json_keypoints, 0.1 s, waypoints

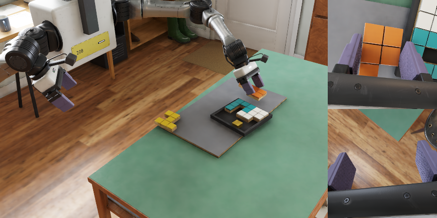R 488 -409 1122, 29 43 -86, 72 -69 -10, 94. L 727 303 877, 61 -5 -79, -7 -100 0, 58. Base. Camera 1321 -914 1692, -55 61 -57, 76 65 -5
{"right": {"points": [453.1, -460.7, 1224.7, 446.7, -370.2, 1127.7, 528.7, -448.5, 1116.2]}, "left": {"points": [653.8, 308.1, 971.8, 724.6, 263.7, 877.2, 730.4, 341.7, 877.3]}, "base": [0.0, 0.0, 0.000]}

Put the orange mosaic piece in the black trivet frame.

{"right": {"points": [453.1, -460.6, 1224.8, 446.7, -370.1, 1127.8, 528.8, -448.4, 1116.2]}, "left": {"points": [657.9, 303.5, 983.9, 717.0, 253.5, 886.0, 733.3, 319.9, 885.8]}, "base": [0.0, -0.3, 0.000]}
